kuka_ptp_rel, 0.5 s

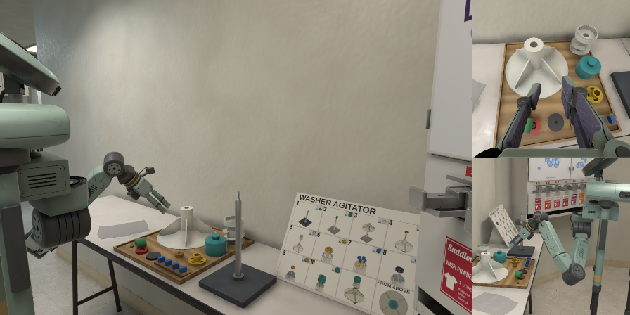R joints -93 61 54 141 106 98 -31, 614 171 935, 67 -5 -74, -1 -100 6, 36. Torso joints 598. Base. Camera 7 -867 1305, 69 71 -16, 72 -70 0

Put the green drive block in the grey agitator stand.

PTP_REL {A1 -7.44, A2 -5.91, A3 -0.47, A4 0.42, A5 -2.78, A6 -0.50, A7 -33.47}
GRIP(51.3)
